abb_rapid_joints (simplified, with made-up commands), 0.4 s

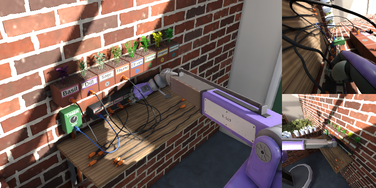R joints 24 79 233 60 -70 -135, 811 -161 83, 61 7 -79, 11 98 17, 0, tips 19 51 121, 18 60 122, 6 34 72, -8 28 64, -17 31 56. Torso joints 709. Base. Camera -41 696 878, 58 -62 -53, -73 -68 0
MoveAbsJ [24.2,78.8,232.7,59.9,-70.2,-135.4], v10, fine, tool0;
g_MoveTo 0.0;
Set_thumb [18.7,50.7,120.9];
Set_index [18.2,59.7,121.8];
Set_middle [6.3,34.0,72.5];
Set_ring [-7.7,28.4,64.1];
Set_little [-17.2,31.1,56.2];
Set_torso [708.9];
Set_base [0.0,0.0,0.0];

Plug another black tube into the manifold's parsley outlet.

MoveAbsJ [24.3,79.4,223.1,60.1,-70.1,-134.7], v100, fine, tool0;
Set_thumb [17.4,58.2,115.1];
Set_index [19.1,44.9,116.9];
Set_middle [6.7,33.4,74.9];
Set_ring [-8.2,29.4,66.6];
Set_little [-16.7,30.6,59.7];
Set_base [0.3,0.0,0.0];
